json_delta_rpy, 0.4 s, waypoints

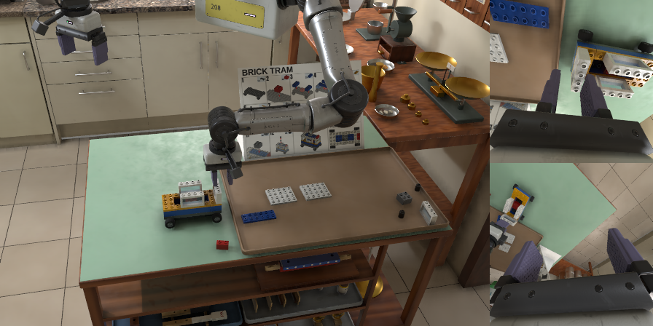R 594 -140 438, 0 0 -100, 0 -100 0, 94. L 509 204 125, 0 0 -100, 64 -77 0, 31. Base. Camera 1385 711 958, -71 -36 -61, -47 88 4

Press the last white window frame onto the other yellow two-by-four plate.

{"right": {"position": {"x": -0.6, "y": 0.7, "z": -0.5}}, "left": {"position": {"x": -76.1, "y": 148.1, "z": 3.0}, "rotation": {"roll": -0.5, "pitch": 0.1, "yaw": 0.5}}}
